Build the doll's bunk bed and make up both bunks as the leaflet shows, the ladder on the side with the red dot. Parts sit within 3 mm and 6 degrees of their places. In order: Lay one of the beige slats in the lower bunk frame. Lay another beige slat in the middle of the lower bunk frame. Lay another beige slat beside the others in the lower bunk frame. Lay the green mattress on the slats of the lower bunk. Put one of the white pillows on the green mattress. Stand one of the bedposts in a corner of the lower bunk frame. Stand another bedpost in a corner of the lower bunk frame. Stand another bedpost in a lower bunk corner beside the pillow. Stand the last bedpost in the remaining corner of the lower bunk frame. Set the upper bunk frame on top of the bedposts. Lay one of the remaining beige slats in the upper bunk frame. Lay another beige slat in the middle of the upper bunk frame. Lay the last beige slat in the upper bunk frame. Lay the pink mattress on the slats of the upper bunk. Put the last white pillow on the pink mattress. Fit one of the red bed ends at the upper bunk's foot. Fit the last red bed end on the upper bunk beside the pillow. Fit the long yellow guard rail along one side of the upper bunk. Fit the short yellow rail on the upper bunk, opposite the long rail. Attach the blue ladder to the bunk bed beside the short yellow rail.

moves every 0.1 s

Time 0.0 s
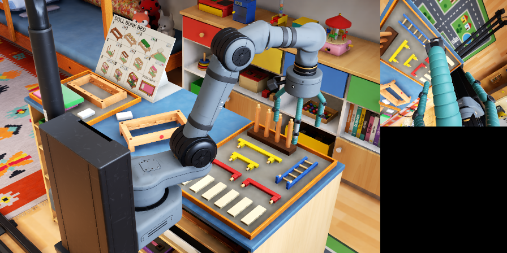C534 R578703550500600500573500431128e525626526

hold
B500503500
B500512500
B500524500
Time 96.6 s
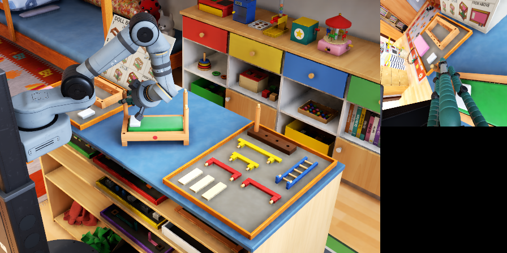C534 R434743663442551564574499567026e461649613

hold
R500500500499501500515
hold
R500500500500500500500
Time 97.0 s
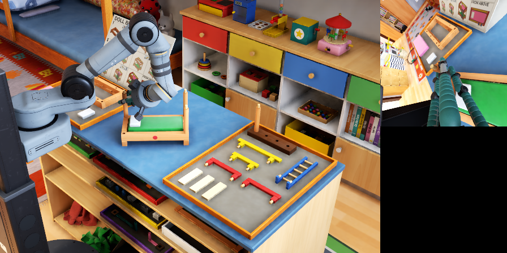C534 R434743663443551564575499567031e461648613

hold
hold
hold
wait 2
R506493493
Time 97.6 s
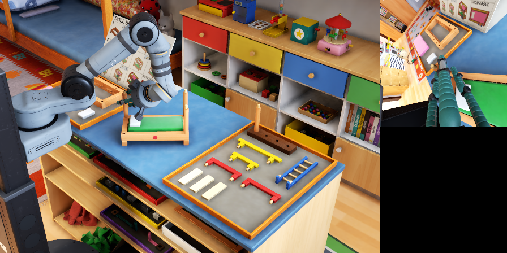C534 R434743663443551564574499567041e461649613

R512485486
R514479483
R513475486
R513466492500502500500
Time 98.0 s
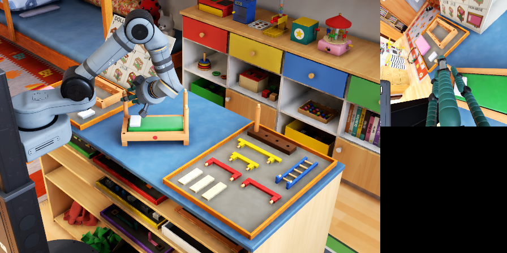C534 R440735657443551564574499567041e458643607

R517460497501505501500
R532472497501511501500
R549490495501517501500
R558500494501520501500
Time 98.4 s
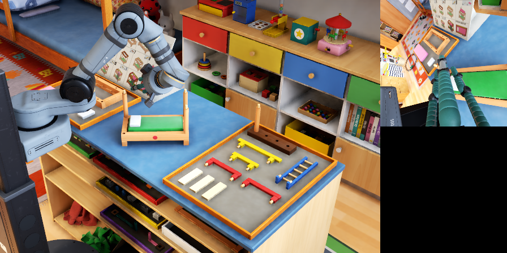C534 R453724655454552572584500554041e453638601

R558502494501521500500
R556501495501521500500
R557501494501521500500
R558502494501521500500
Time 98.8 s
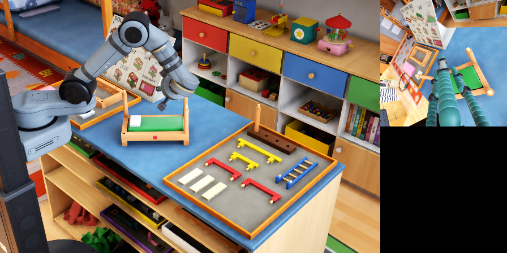C534 R478724653477551583596500527041e458641594

R558502494501522499500
R558502493500522499500
R558501493500521500500
R558502493500521500500
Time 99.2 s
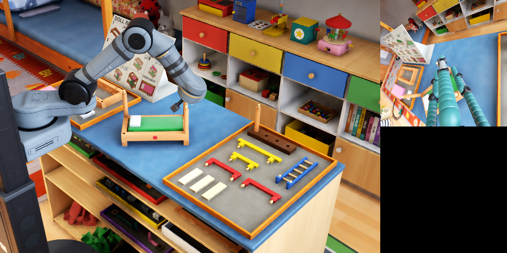C534 R503725650503550586600500496041e461645591

R558502493500522499500
R557502493500522499500
R557501493500521499500
R558502492500521500500
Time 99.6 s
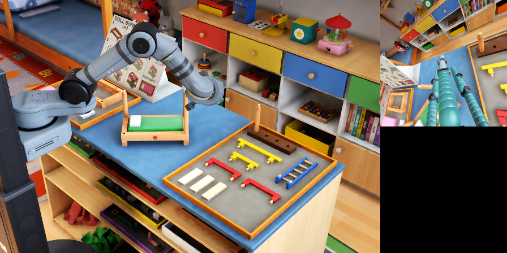C534 R528726647529550581594500466041e464648591

R558502492500522500500
R557502492500522499500
R554505493500521499500
R544519495500517500500e511522516
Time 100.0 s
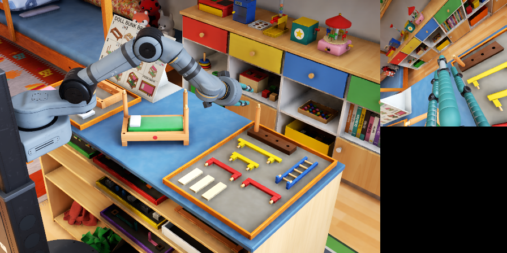C534 R553727643552550569580500440041e468654595

R530534496500512500500
R515537498499507499500
R505530499
R500518500
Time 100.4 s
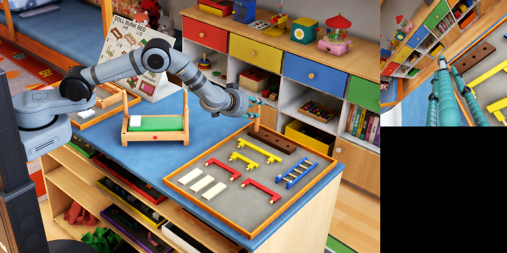C534 R561741642559550563573500432041e473665598

R500508500
hold
hold
hold
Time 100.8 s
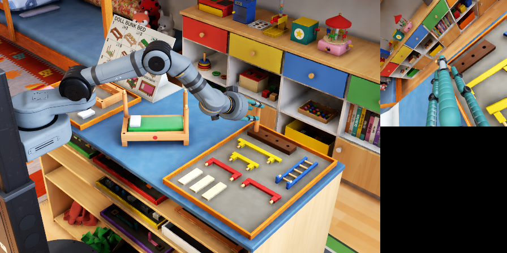C534 R561743642560550563572500431041e473666598

R504507505
R508515510501499500500
R510518512
R510515510
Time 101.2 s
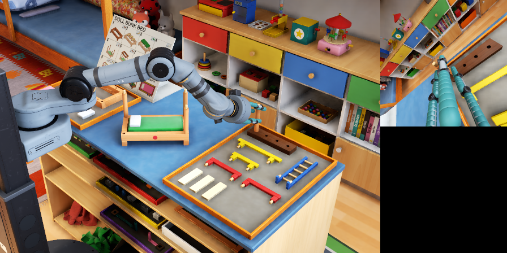C534 R564749646559550564573500432041e475672600

R507510508
R504507505
R502504502
hold
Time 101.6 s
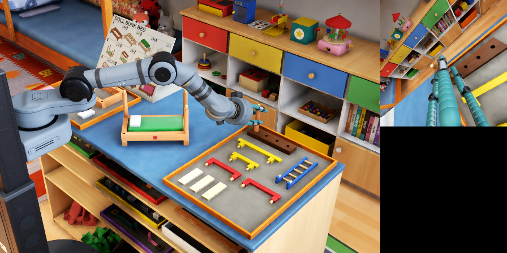C534 R566751648559550564573500432041e477677601

hold
R500500500500500500476
hold
hold
hold
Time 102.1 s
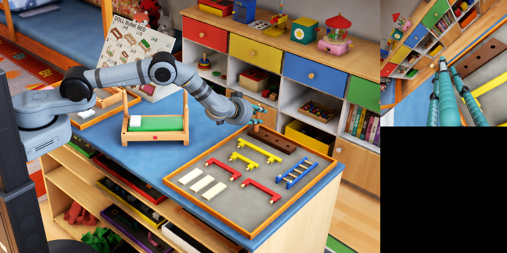C534 R566751648559550564573500432031e477677601

hold
hold
hold
hold
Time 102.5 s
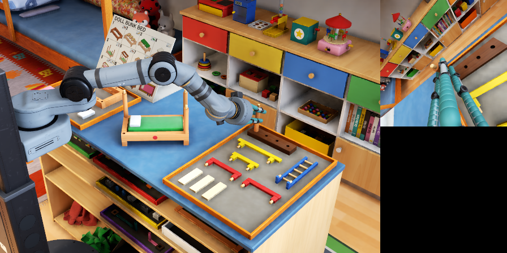C534 R566751648559550564573500432026e477677601

hold
hold
R500489500
R498477500499501500500
R488469498497505501500
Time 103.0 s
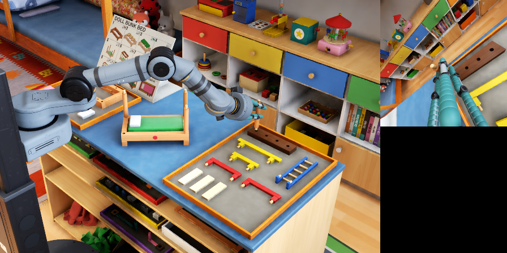C534 R565745647560550562572500431026e475673601

R475467497495509502500
R464469497492512503500
R458472495491514504500
R455473494491515505500
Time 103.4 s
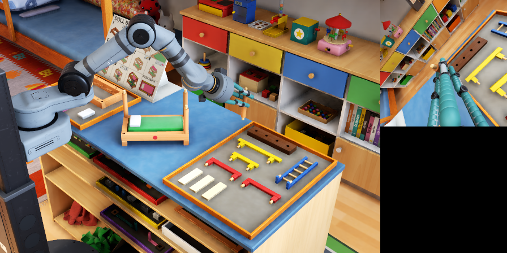C534 R550731645569558544557494418026e460649611

R455474494490516505500
R455474494490516505500
R455474495490516505500
R455473494490516505500
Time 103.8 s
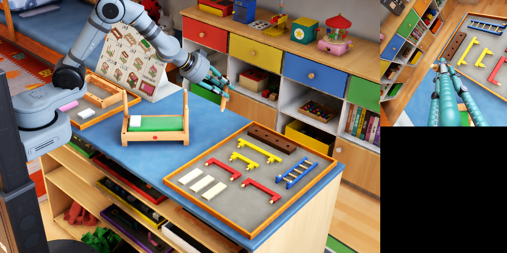C534 R530719643572566519538485409026e435633623

R455473494490517504500
R454472495490517504500
R452472493490517504500e445495524
R451481491490518504500
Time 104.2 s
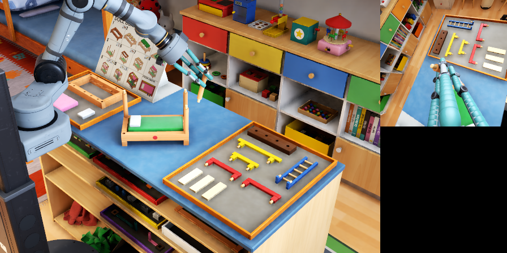C534 R513709641570571496520475405026e409629635

R452492490491520503500
R451504492495520498500
R450513494499520493500
R450518494502519491500
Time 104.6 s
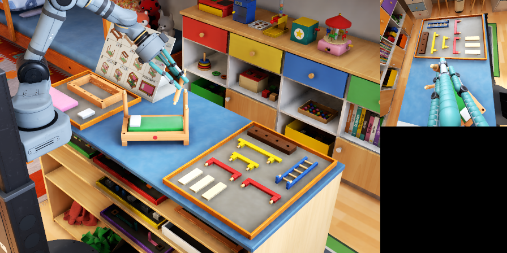C534 R488711637568567471489470405026e393629640

R451519494503518490500
R452520494504518490500
R452520494504519490500
R451520494503519490500
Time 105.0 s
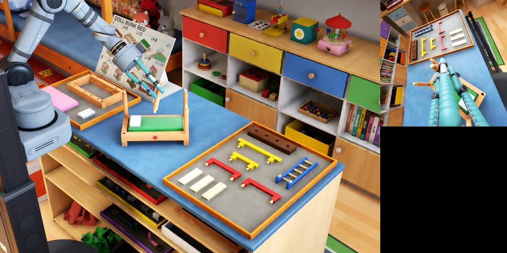C534 R467719634568559457460480410026e382633644

R450521495503518491500
R450521494504518491500
R450521494504518490500
R452522495504518491500
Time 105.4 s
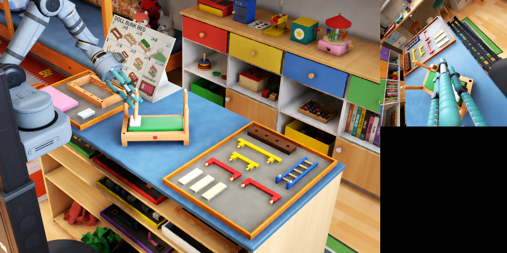C534 R446728632563553443436493423026e376639650

R455523495504517492500
R470523497502511495500
R486522498501505498500
R495516499501503499500
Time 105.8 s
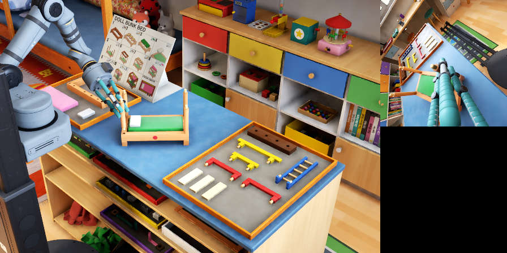C534 R435737630558550436426500433026e374646658

R498508500
R499503501
hold
hold
hold
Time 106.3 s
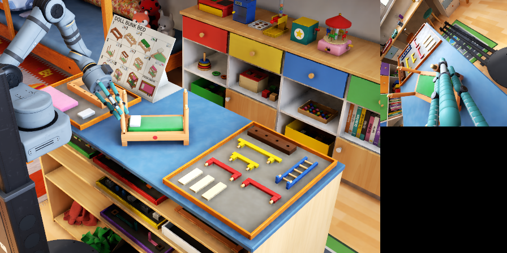C534 R434738631558550436426500433026e375648659

R500501500501499501500
R501502500501499502500
R501504500
R500505500
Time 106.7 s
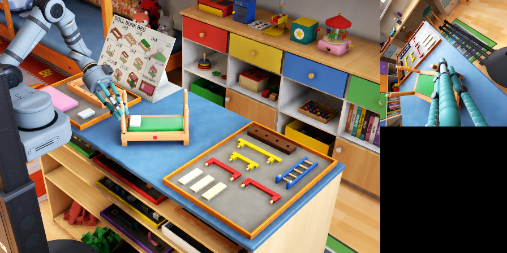C534 R435739631558552437426499433026e375648658

R500505500
R500504500
R500504500
R500505500
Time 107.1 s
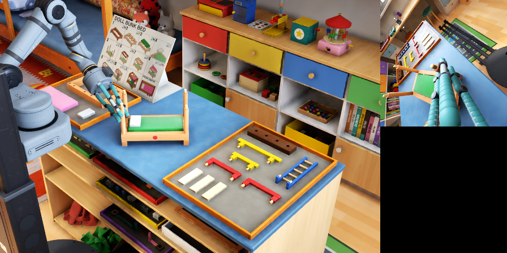C534 R435741631558552437426499433026e376649659

R500505500
R500504500
R500504501
R500504500
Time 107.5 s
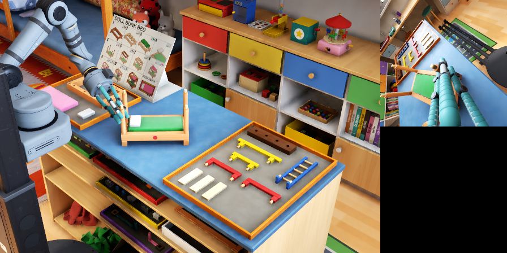C534 R435743631558552437426499433026e377651660

R500503500
hold
hold
R500501500500500500515
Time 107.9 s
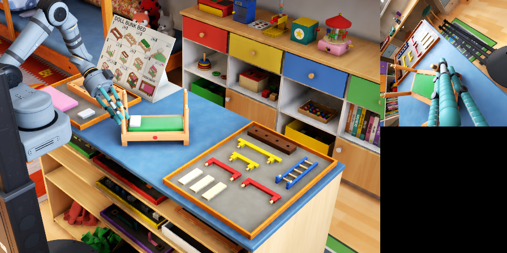C534 R435744631558552437426500433026e377651660

hold
hold
hold
hold
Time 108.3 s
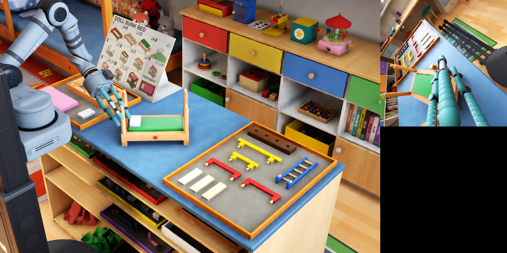C534 R435744631558552437426500433041e377652660

hold
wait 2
R494492506
R488485513500500500505
R485481516
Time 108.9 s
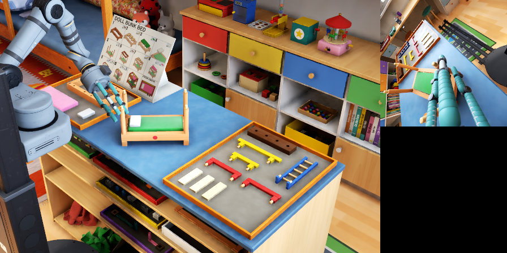C534 R431740634558552437426500432046e374649661

R487478515
R491467511501500501500
R493460509502500502500
R487470521505500506500
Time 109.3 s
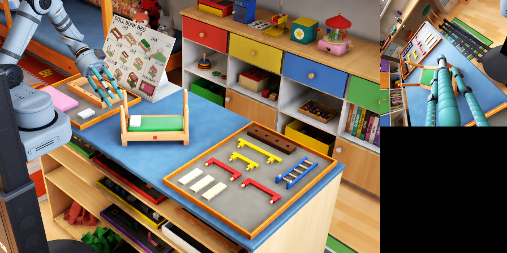C534 R427726640557555439427500432046e366639656

R479487536509500510500
R475501546511499511500
R474508547512499511500
R474515545512499512500
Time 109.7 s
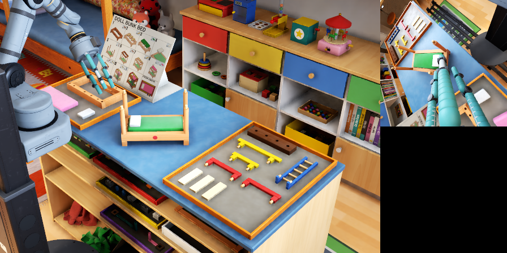C534 R416726659547573450428499431046e360634655

R475520544512499512500
R476523544511499511500
R476524544511499511500
R476525543512499512500
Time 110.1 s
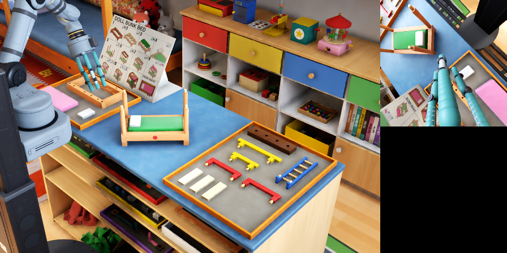C534 R405736678535586463429498430046e360637661

R476525543513499512500e502511510
R475525544512499511500
R475525543512499511500
R476525544513499511500
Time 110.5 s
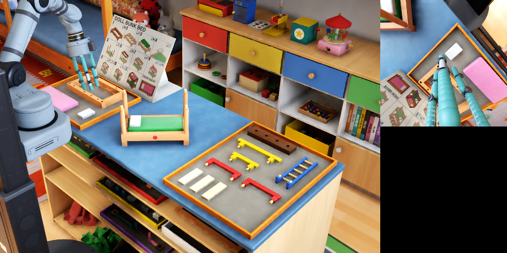C534 R394746696520596478430499428046e360642666

R476524544513499512500
R476524543512499512500
R477523541512499511500
R481519534510500509500
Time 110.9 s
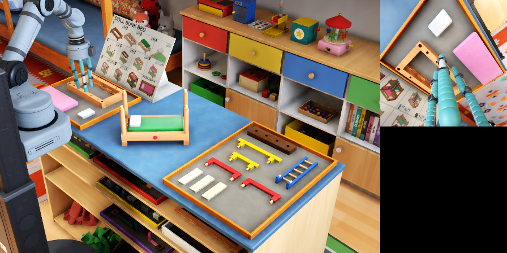C534 R383756714505600494431499427046e362648673

R486513525508500506500
R493508514505500504500
R497504505
hold
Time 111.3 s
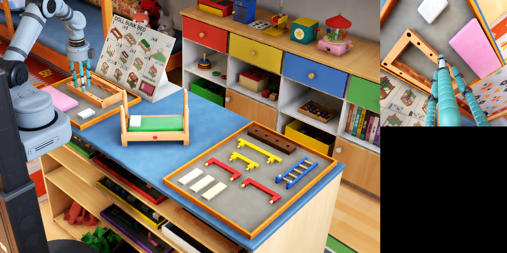C534 R381759719500600499431499427046e363650675

R500501500
hold
hold
R501509500501500500500
R502518500
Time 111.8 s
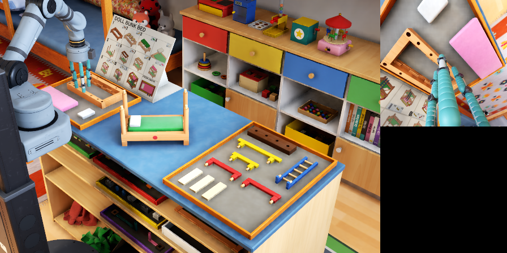C534 R381760719500600500431500427046e363651675

R502520500
R501518501
R500514501
R500509500
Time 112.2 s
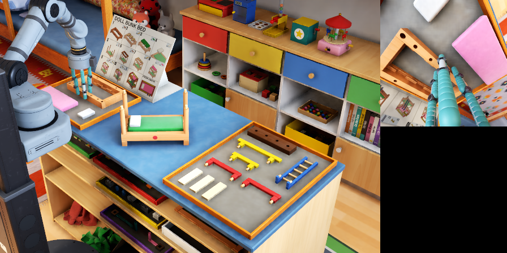C534 R381768720500600500431500427046e365656678

R500504500
hold
hold
R500500500500500499474
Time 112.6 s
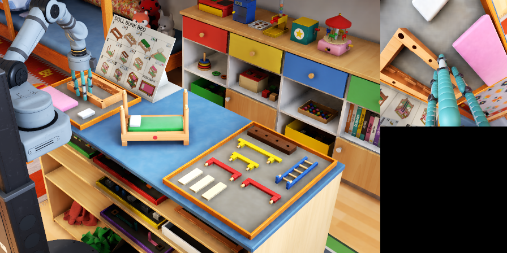C534 R381769720500600501431500427046e365656678

hold
hold
hold
hold
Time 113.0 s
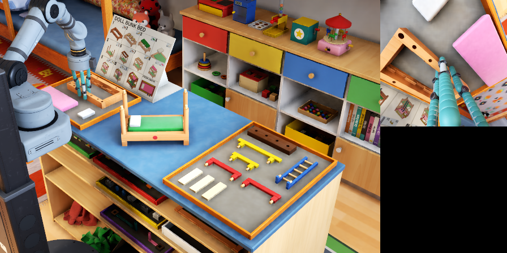C534 R381769720501600501431501427031e364656678

hold
hold
hold
hold
hold
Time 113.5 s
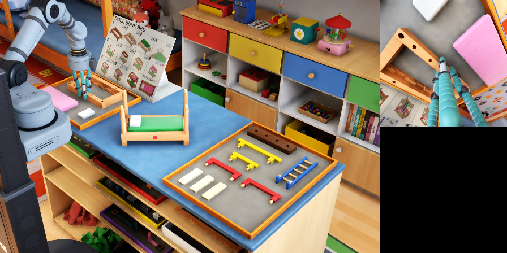C534 R381769720501600500431501427031e364656678

R501488499
R504477496500499500500e498486488
R515471485501496500500e504481481
R526471473500493500500
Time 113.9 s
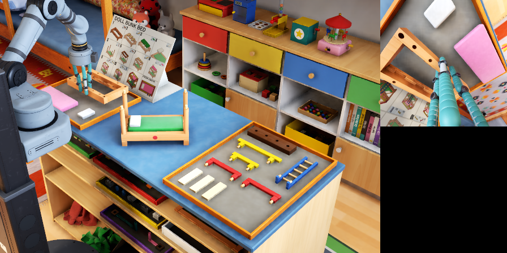C534 R385760715500600501435501424031e365651673

R531471468500492500500
R532472467500492500500
R532472467499492500500
R532472467499492499500
